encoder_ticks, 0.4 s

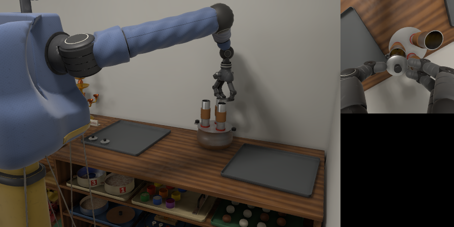R joints 109 44 -126 73 -72 19 61, 898 -519 293, 0 0 -100, 56 83 0, 44, tips 0 -35 160, 15 32 160, -15 31 160. Torso joints 815. Base. Camera -838 -1066 823, 84 43 -32, 46 -89 -1
3290,2547,616,2874,1225,2265,2746,44,0,-35,160,15,32,160,-15,31,160,815,0,0,2048

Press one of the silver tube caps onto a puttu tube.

3298,2565,612,2898,1252,2267,2758,30,0,-17,153,15,14,152,-15,15,154,815,0,0,2048
